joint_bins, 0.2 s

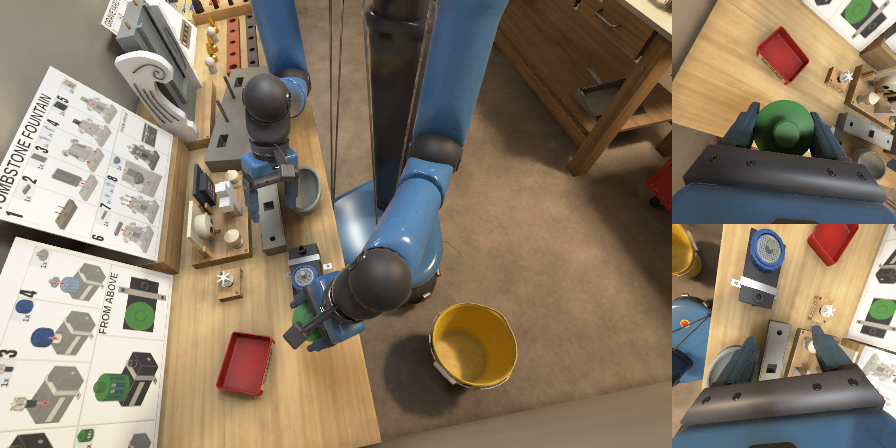R joints -36 6 122 -13 -109 140, 446 -10 968, 38 1 -93, 87 -34 35, 75. L joints 9 20 94 32 -99 150, 602 182 950, 29 -48 -83, -55 -79 27, 66. Torso joints 700. Base. Camera 673 367 1518, -39 -37 -84, -52 84 -13

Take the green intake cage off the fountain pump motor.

130 153 94 145 122 129 203 126 134 122 103 141 125 152 128 128 128 128
